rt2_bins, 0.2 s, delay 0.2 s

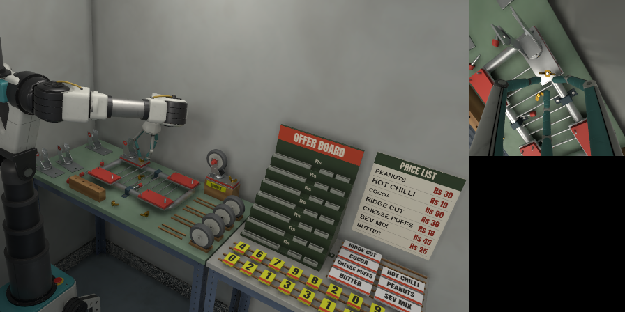R 554 -133 87, -2 21 -98, 46 -87 -19, 29, tips 0 -21 200, 18 10 200, -18 10 199. Base. Camera -736 -1220 981, 81 38 -45, 49 -86 13

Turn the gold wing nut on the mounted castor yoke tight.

0 131 132 127 113 126 188 233 128 131 127 124 126 127 132 126 127 128 128 128
